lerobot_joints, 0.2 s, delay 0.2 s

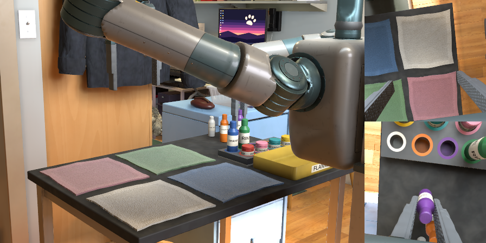R joints 98 41 -104 90 -84 81 -131, 665 -272 842, 0 0 -100, 2 100 0, 30. L joints 136 59 -111 116 118 -97 54, 473 340 1074, 0 0 -100, 0 100 0, 128. Torso joints 592. Base. Camera -639 1108 1274, 75 -63 -22, -64 -77 1
{"right_j1.pos": 98.4, "right_j2.pos": 41.0, "right_j3.pos": -104.0, "right_j4.pos": 90.0, "right_j5.pos": -84.1, "right_j6.pos": 81.5, "right_j7.pos": -130.8, "right_grip.pos": 24, "left_j1.pos": 136.0, "left_j2.pos": 59.1, "left_j3.pos": -111.4, "left_j4.pos": 115.6, "left_j5.pos": 118.4, "left_j6.pos": -97.3, "left_j7.pos": 54.0, "left_grip.pos": 100, "t1.pos": 591.7, "forward.pos": 0.0, "left.pos": 0.0, "turn_left.pos": 0.0}

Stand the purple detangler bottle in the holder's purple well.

{"right_j1.pos": 102.5, "right_j2.pos": 43.8, "right_j3.pos": -104.6, "right_j4.pos": 104.4, "right_j5.pos": -83.1, "right_j6.pos": 82.2, "right_j7.pos": -119.6, "right_grip.pos": 21, "left_j1.pos": 136.1, "left_j2.pos": 59.0, "left_j3.pos": -111.4, "left_j4.pos": 115.5, "left_j5.pos": 118.5, "left_j6.pos": -97.4, "left_j7.pos": 54.0, "left_grip.pos": 100, "t1.pos": 590.3, "forward.pos": 0.2, "left.pos": 0.0, "turn_left.pos": 0.0}
